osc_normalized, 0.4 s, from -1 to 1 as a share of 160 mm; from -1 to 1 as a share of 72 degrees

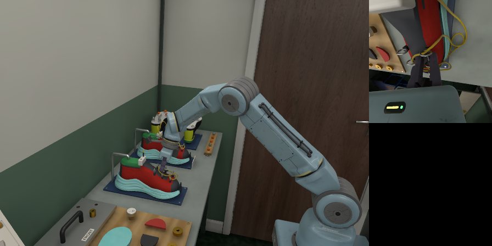R 629 -186 103, 19 23 -96, 13 -97 -20, 14. Camera 367 722 630, 19 -92 -33, -97 -22 7

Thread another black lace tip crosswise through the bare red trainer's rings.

[0.000, 0.000, 0.000, 0.000, 0.000, 0.000, 0.99]
